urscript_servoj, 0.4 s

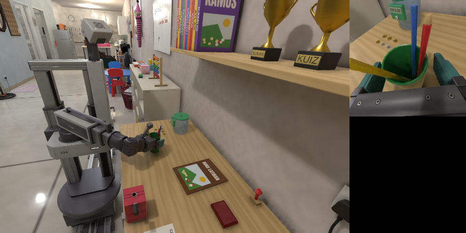R joints -41 44 30 71 -89 91, 295 444 72, -61 72 -33, 77 64 0, 94. Torso joints 381. Base. Camera 1027 298 576, -85 30 -43, 31 95 4
servoj([-0.7195, 0.044, 0.030, 1.2388, -1.5535, 1.5818])
rq_move(0)
set_torso([0.381])
set_base([0.000, 0.000, 0.0000])

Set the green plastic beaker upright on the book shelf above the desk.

rq_move(90)
